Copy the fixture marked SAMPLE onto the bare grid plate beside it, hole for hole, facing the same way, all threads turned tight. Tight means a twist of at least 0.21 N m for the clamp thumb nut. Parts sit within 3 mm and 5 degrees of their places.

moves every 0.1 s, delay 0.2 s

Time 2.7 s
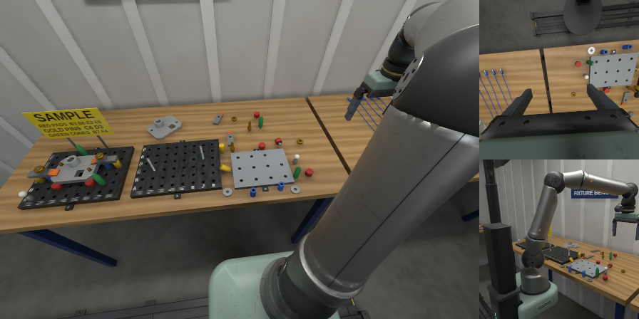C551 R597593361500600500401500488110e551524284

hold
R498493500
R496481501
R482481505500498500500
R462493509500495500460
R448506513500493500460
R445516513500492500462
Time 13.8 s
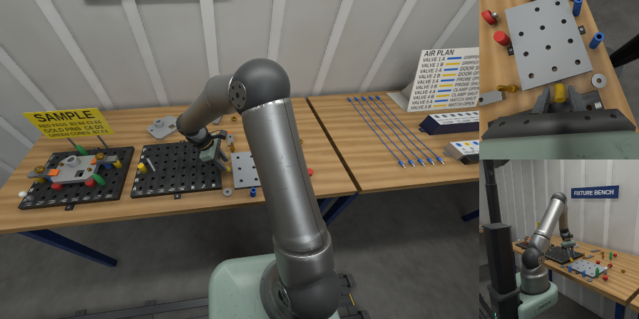C551 R488658364547588496493500400036e509547321

R500504500500500500464
R500501500
hold
hold
R500498500
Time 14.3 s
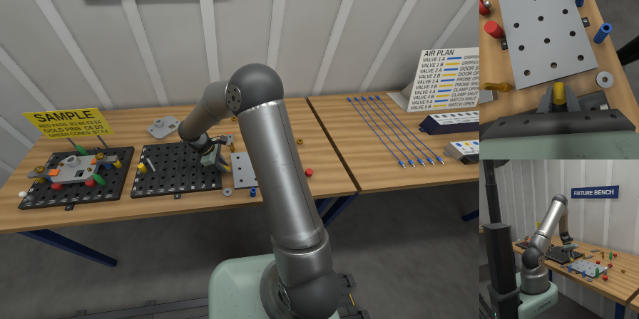C551 R488662364548588496492500400023e509549322

R500488500
R499476501501500502500
R496467504501500507500
R492465508501501514500
R486476513501502526500
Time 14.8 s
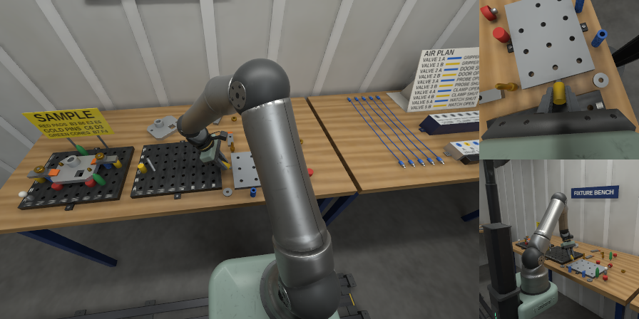C551 R487651365540591497492500400023e512543317

R480489517502503536500
R477493521504503541500
R477494522505503542500
R480501521505503537500
R484510518504503530500
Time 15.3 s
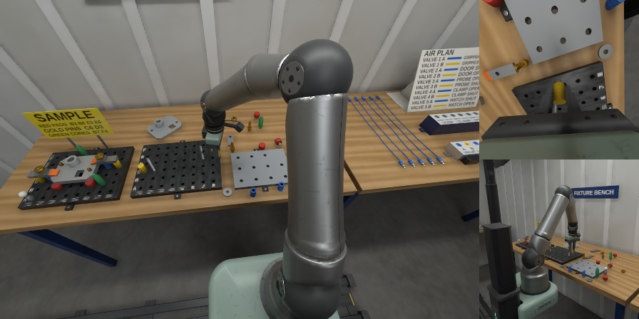C551 R477645374480598502488500401023e535537315

R491516510503502518500
R498518503
R499514499
R499507500
R500502500
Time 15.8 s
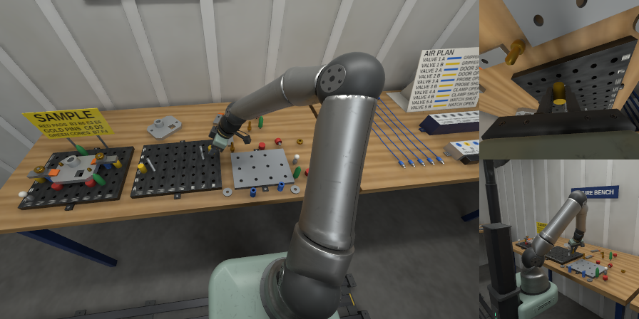C551 R473653379453588507485500401023e548545323

hold
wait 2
R500503500500500499500
R501506499499500498500
R500508499
R500508500
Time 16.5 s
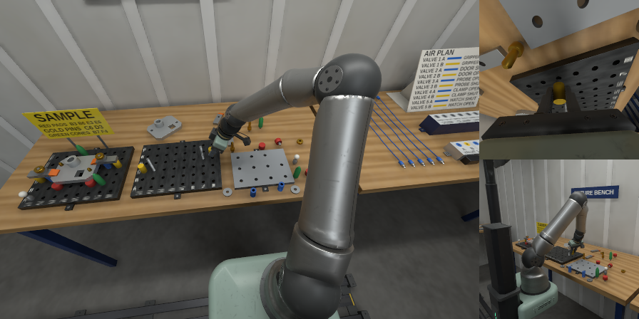C551 R472654379454589507485500401023e547546324

R500509500
R501508499
R501505500
hold
hold
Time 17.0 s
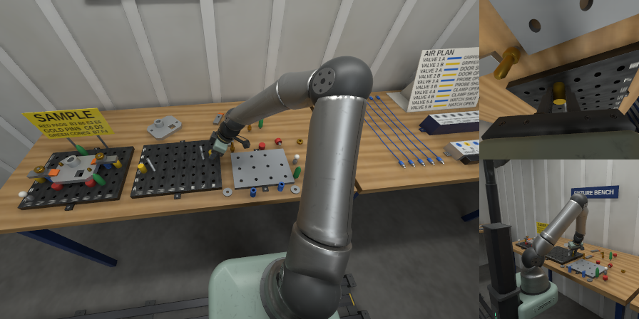C551 R472659379455589507485500401023e547548326

R500502500500500499510
R500502500500500499508
R500501500
hold
R501494500
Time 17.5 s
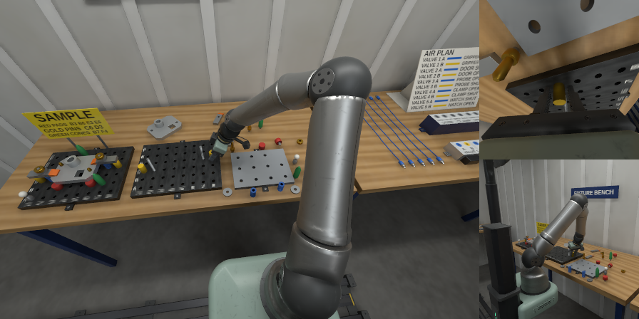C551 R473659379455589507485500401031e546548326

R501483500
R506470502500501499500
R514460506499502498500
R527464511497509492500
R543478517494519481500e478483481
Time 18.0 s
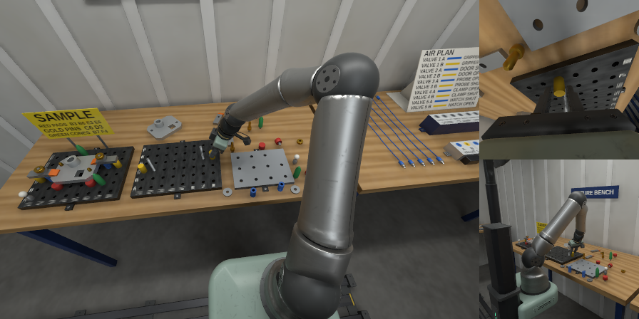C551 R475649380456590507484500401031e547541319

R551490520491525476517e472492492
R557498522489526476500e477503506
R560502521487525478500
R560504520485525479500
R559503519484525480500
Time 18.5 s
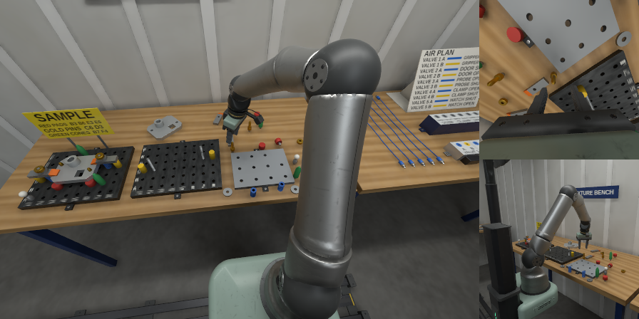C551 R504641391496600500443498418048e537539317

R558503519482525481500
R556503517480525484500
R552505516479524487500
R546510514480521489500
R538524512484517491500
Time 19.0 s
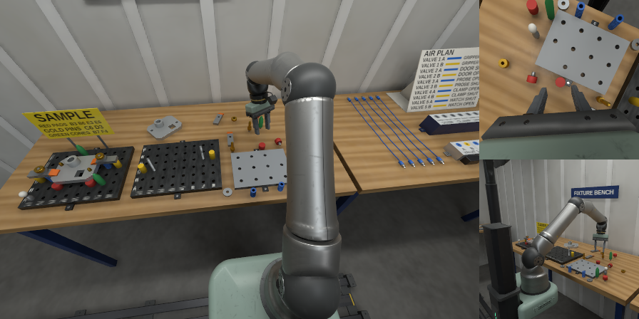C551 R532641400518592465413498450048e536562338

R527532508489512494500
R514529503494506497500
R504522501
R500512500
R500506500
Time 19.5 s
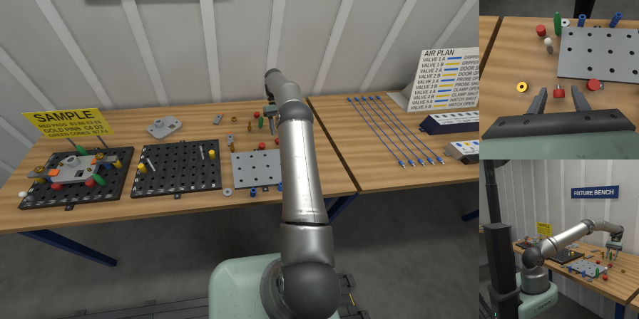C551 R547653404516580442404499472048e539588350

hold
R500501500
hold
hold
R501509501
R502517501500501499500
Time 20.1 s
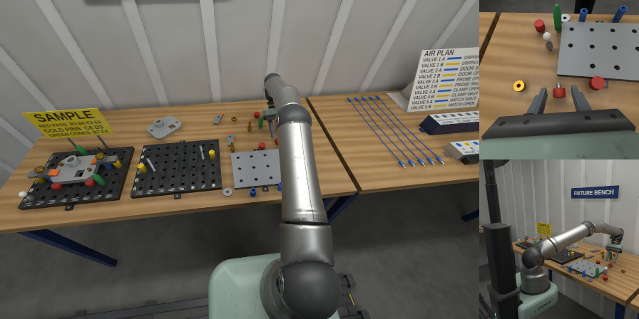C551 R547656404517580442404499472048e539589350

R502519501
R500515500
R500510500
R500504500500500500460
R500501500501500500460
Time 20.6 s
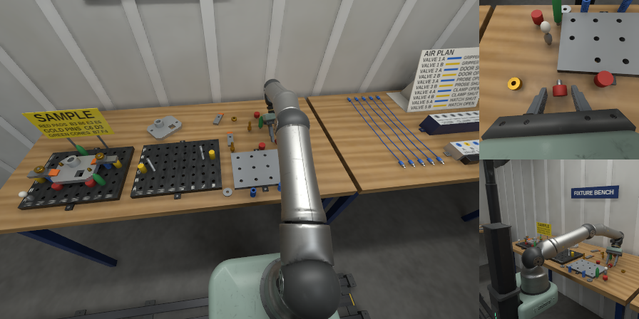C551 R548663404517580442404500473048e539594351

R500500500501500500467
hold
R500498500
R500488500
R497475499
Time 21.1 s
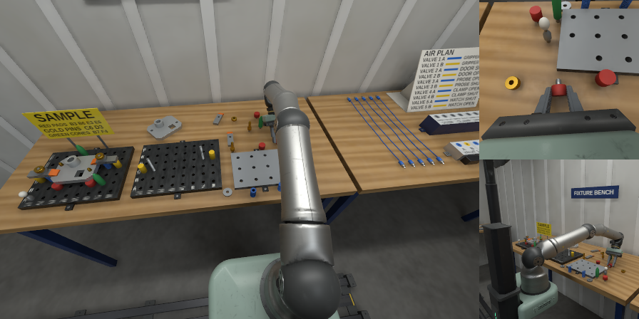C551 R548664405517580442404501473029e539593351

R488462495502500501500
R478456490505501502500
R466465485512502503500
R455481482517502505500
R449490479519502505500
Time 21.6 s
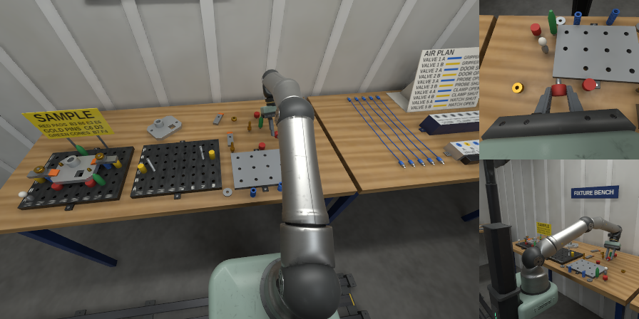C551 R538646400514586451403501474029e536570343

R445495478520502505500
R444497478520502505500
R444497477520502505500e489462460
R445497477520502505500
R445496478520502505500
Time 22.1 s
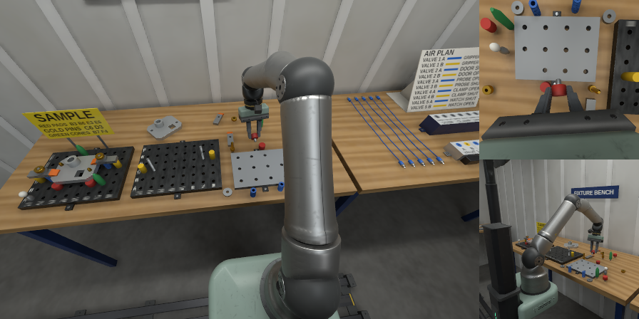C551 R511643390505598482403501478029e529542320

R445496478520502505500
R445495478520502504500
R445495478520502504500
R444495478520501504500
R447494478519501503500e475494471
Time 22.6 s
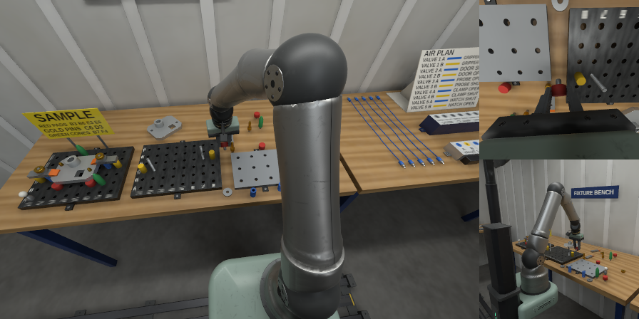C551 R477641376496597525402501482029e518530300

R451494479518502503500e478497476
R453495480517502504500e476500479
R452495480517502504500e470502478
R451496480519503503500e464506477
R450499479521503503500
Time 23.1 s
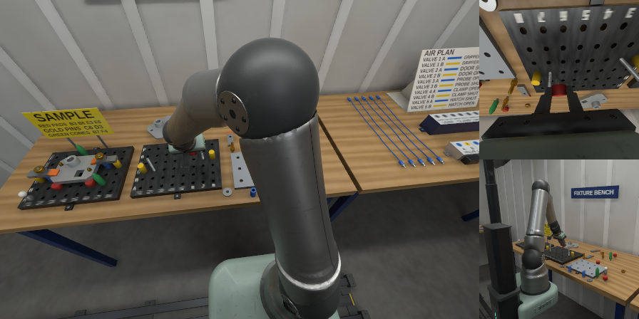C551 R452638365492584553401500484029e504529286

R451506479521502503500
R460524483516501502500
R472537489509501502500
R487534495504501501500
R497523498
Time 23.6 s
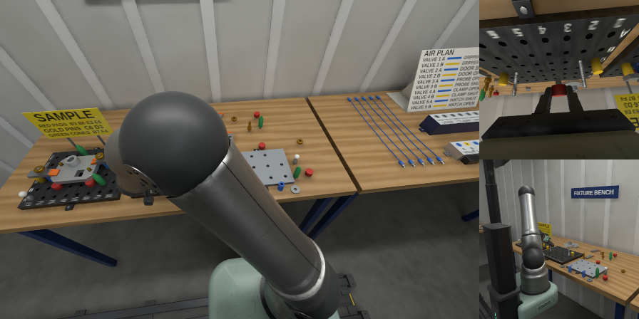C551 R428645355491562578401501488029e479540279

R500512500
R500505500
hold
hold
hold
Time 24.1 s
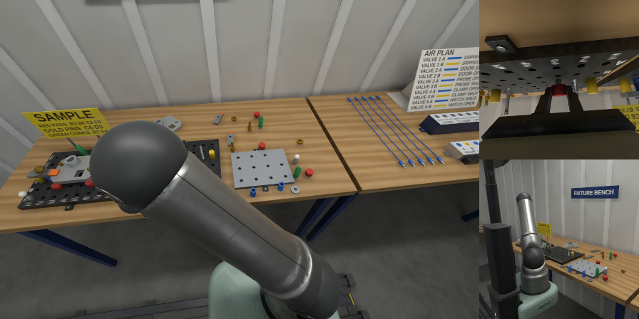C551 R425654354491560579401500489029e474545280

R500504499
R500509499
R500512499
R500513499
R500509498
hold
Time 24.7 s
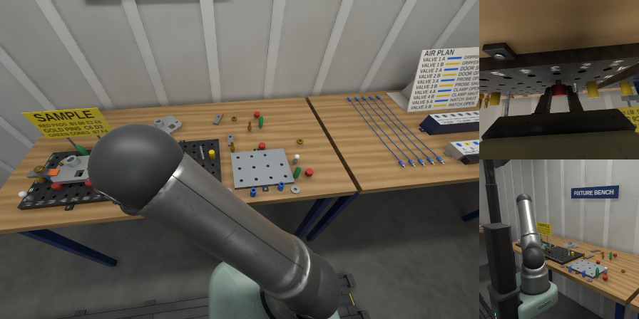C551 R425658354491560580401500489029e471548281

hold
R501502498499500500510
R501502498499500500508
hold
R500500499
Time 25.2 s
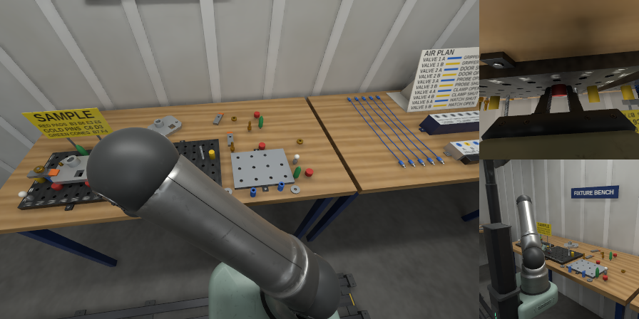C551 R425660354491560579401500489039e471548281

R500493500
R500480500
R503465503
R507451508
R518452519498500500500
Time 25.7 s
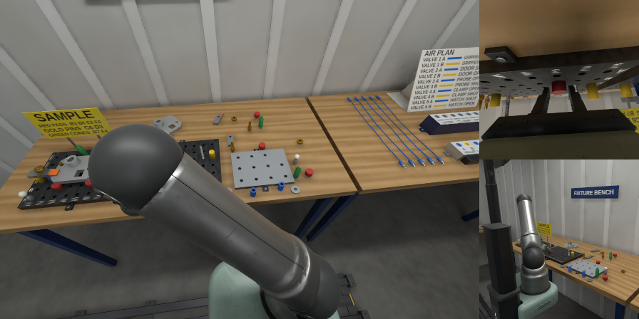C551 R426654354491560579401500489037e477543280

R531467531494500499500
R540484540491500499511
R543496543491500499500
R544502544491500499500
R544503545491500499500
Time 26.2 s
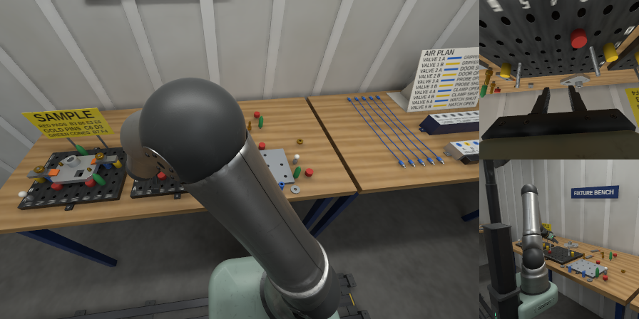C551 R441636369491568573401500489048e495532285

R545502545491500499500
R544503545492500499500
R544503544492500499500
R545503544491499499500
R546502545491499499500
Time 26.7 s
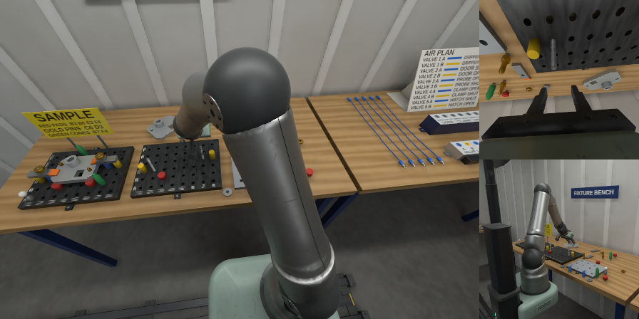C551 R465638394493579561401500489048e509534302

R546503545492500499500
R545503544492500499500
R545503544491499499500
R545502544491499499500
R545502544492500499500e530534533
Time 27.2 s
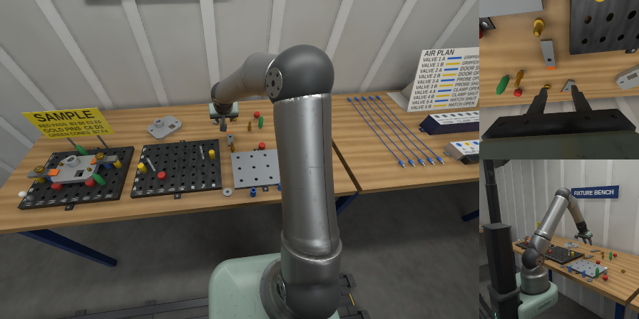C551 R490639418495588547401500489048e531544323

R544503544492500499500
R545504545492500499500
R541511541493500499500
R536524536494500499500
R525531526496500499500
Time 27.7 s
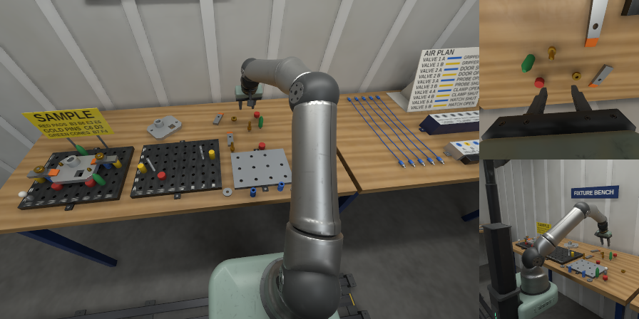C551 R515641443496595531401499488048e542568342

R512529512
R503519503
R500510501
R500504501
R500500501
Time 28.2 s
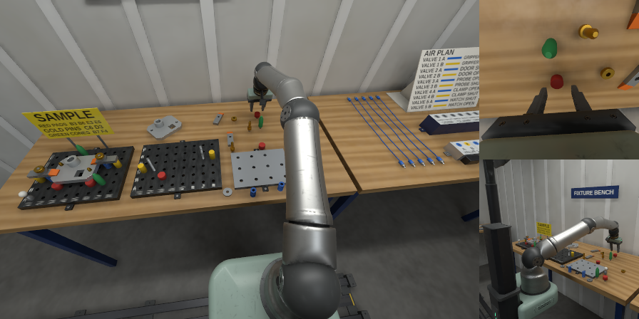C551 R524654451496597526401499488048e542584348

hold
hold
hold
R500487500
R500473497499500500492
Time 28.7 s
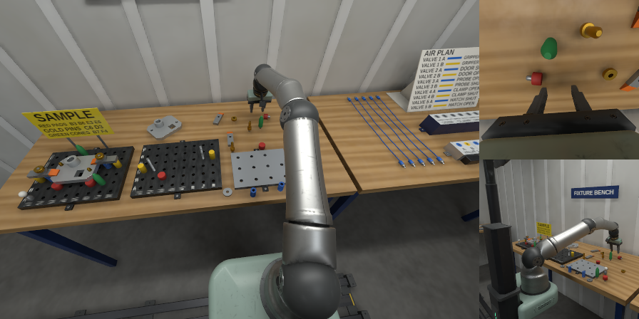C551 R524655452497596526401500488048e542584348

R502462485494500499500
R506462472489500498500
R509477458484500498500
R511497451481500498500
R507514467487500499500
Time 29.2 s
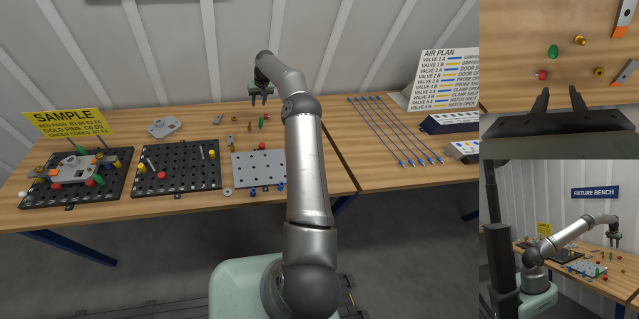C551 R526639443498599515401500488040e542574345

R503521488495500499500e507504502
R501517498
R501507499499501500500
hold
hold
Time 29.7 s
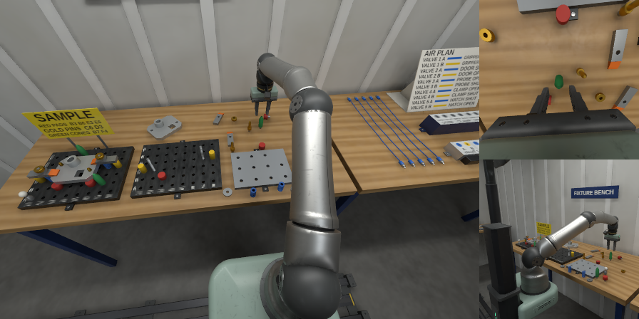C551 R528645432500600500401500488040e545573344

hold
R500508500500499500500
R500517500
R500524500
R500526499
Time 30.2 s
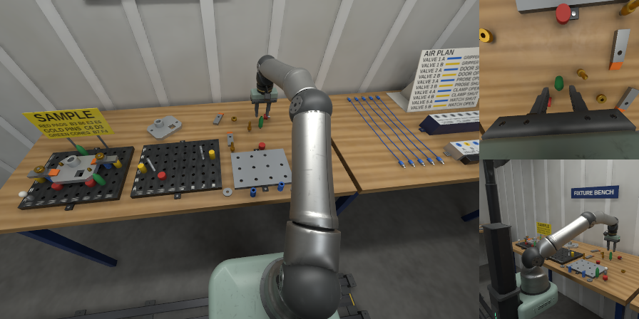C551 R528649432500600500401500488040e545574344

R500523499
R500516500
R500509500
R500504500500500500460
hold
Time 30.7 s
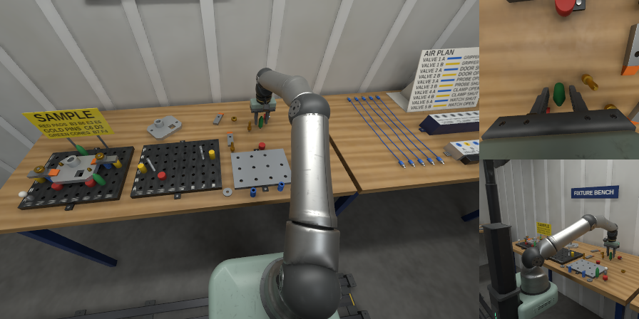C551 R528659431500600500401500488040e546578346

hold
hold
R500498500
R499488500
R497475500
R489462496
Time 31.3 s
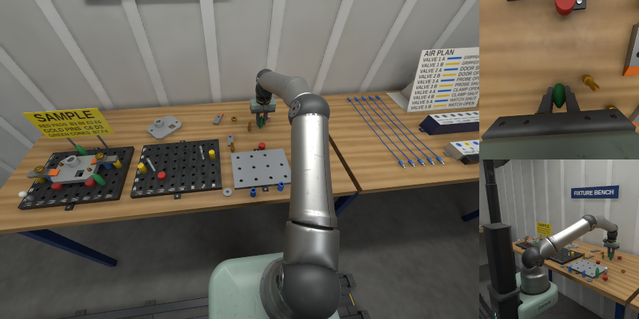C551 R528658431500600499401500488021e546577345

R479455492
R464463486
R452478481
R446488479500500500500
R445493479e480488493
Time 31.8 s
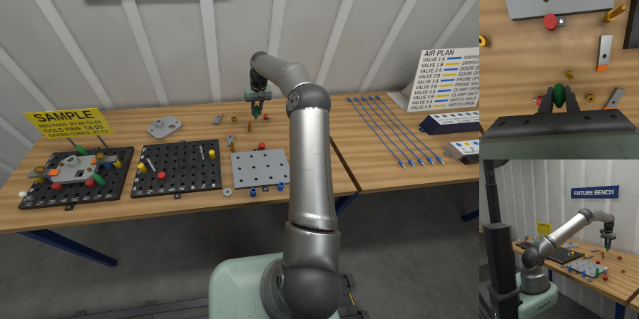C551 R516640427500600500401500488021e539566340

R444496479
R444496479
R444496479
R444497479
R444496479
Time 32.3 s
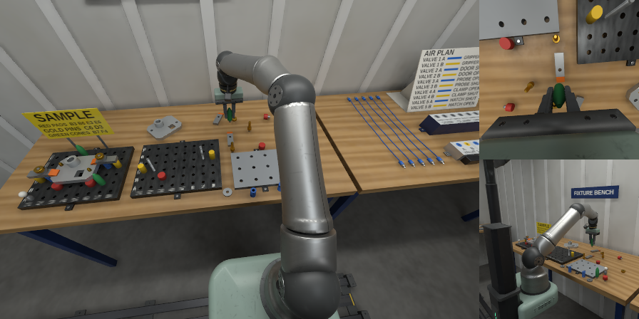C551 R485637415500600500401500488021e525561336

R444495478
R445496479
R445498479e471509497
R445502479e470513498
R448509480e468516497
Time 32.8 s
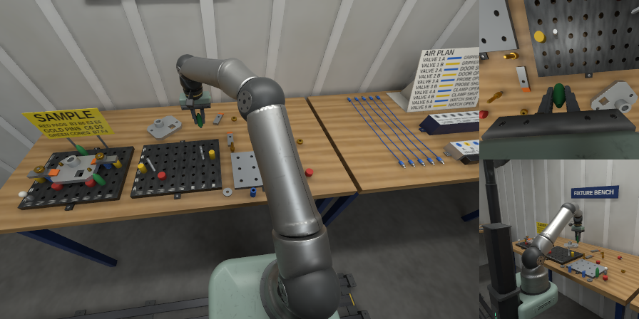C551 R454635403500600500401500488021e508563334

R457525483
R471538489
R486535495
R495524498
R500512500
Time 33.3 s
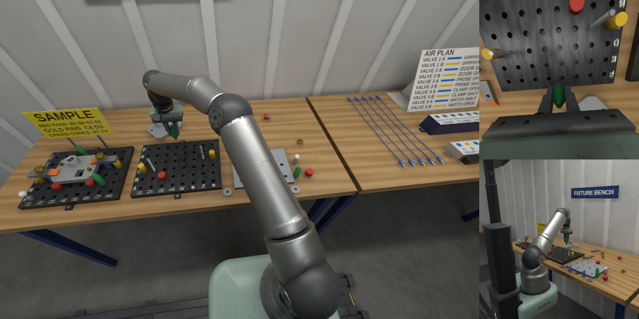C551 R431649394500600500401500488021e495572334

R500505501
R501502500
hold
hold
R500499500
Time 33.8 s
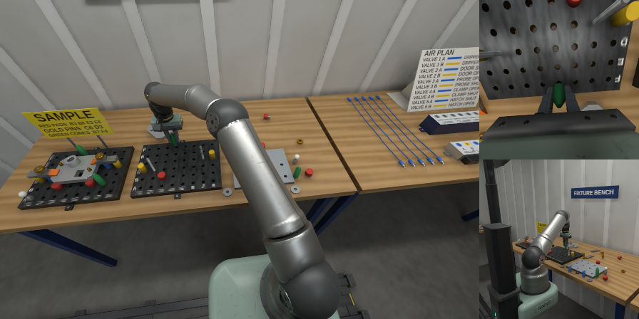C551 R431653394500600500401500488021e495574334

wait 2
R500504499
R499508499
R499511499
R500512499
R500508500
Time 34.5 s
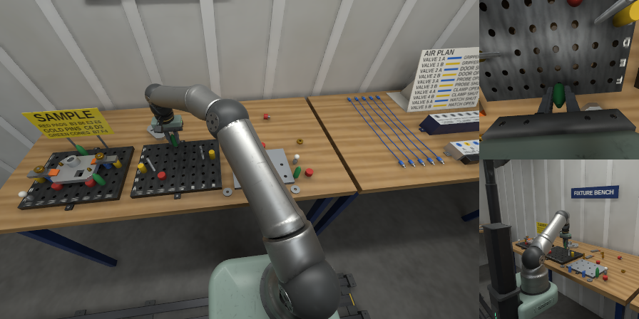C551 R430656394500600500401500488021e495575335

hold
R500499500
hold
R500500500500500500510
R500500500500500500508
hold
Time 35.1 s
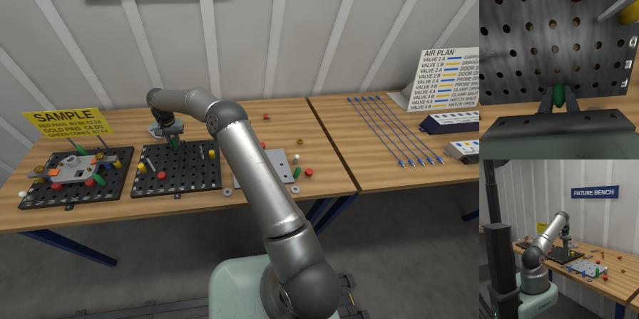C551 R431658394500600500401500488021e495575335

hold
R500497500
R500486500
R501472501
R507457504
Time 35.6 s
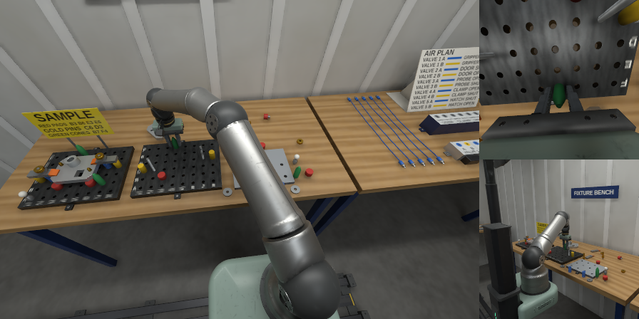C551 R430655394500600500401500488029e495574334

R517449508500498499500
R535460517498490495500
R550478524496481489508
R558494530496479487500
R560501530496479488500
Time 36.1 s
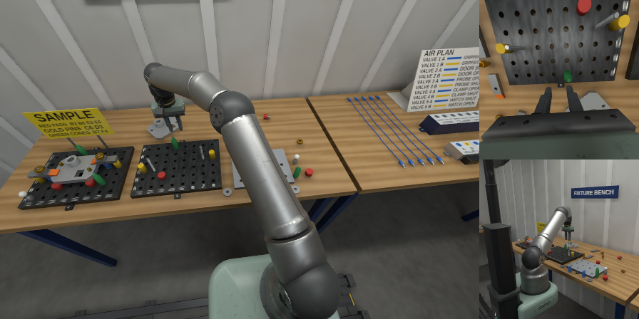C551 R442635400505600499403505478030e499570334

R561504531496480489500e515515515
R561505531497481489500e515514515
R560504531497481488500e513515511
R559504531497481488500
R559504532497481489500
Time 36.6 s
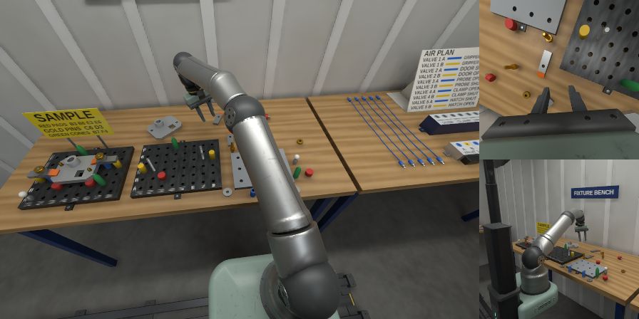C551 R475636417528596498422522442037e507577341

R560503532497480489500
R560503532497480489500
R559503532497481488500
R559504533497481488500
R557506533497481489500
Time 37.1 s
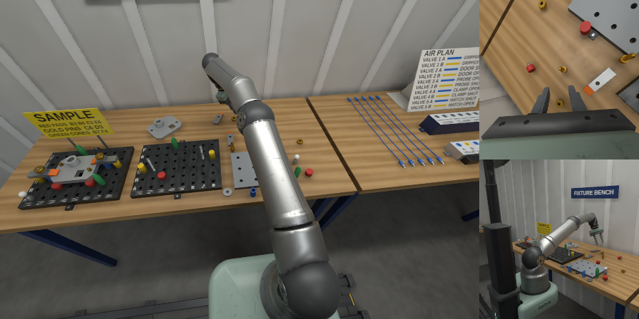C551 R509638434547588506454530416037e515586347

R551517529498482490500
R541530524499485492500
R523532515499491495500
R508526506
R500516501
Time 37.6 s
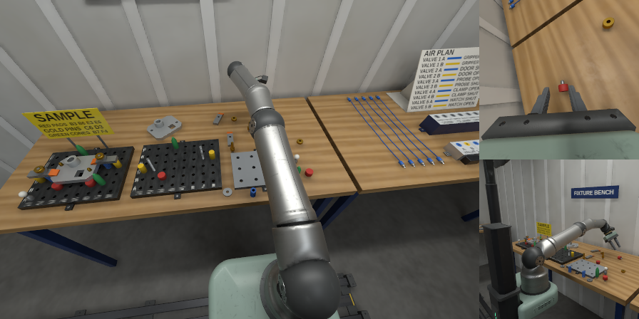C551 R536647449558579518488530405037e522595351

R500507501
hold
R499501500
hold
hold
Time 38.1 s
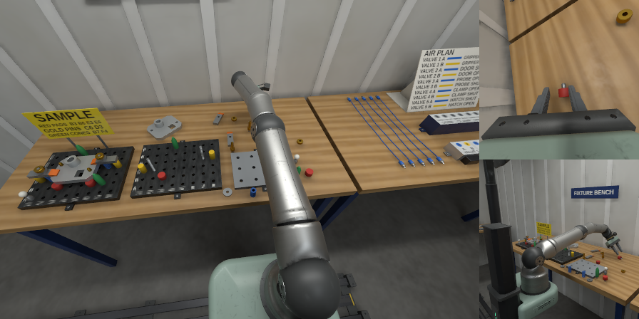C551 R537653450559579519490530405037e523597351

R499507497
R498514495
R498516498
R499516501500500501500
R500515503
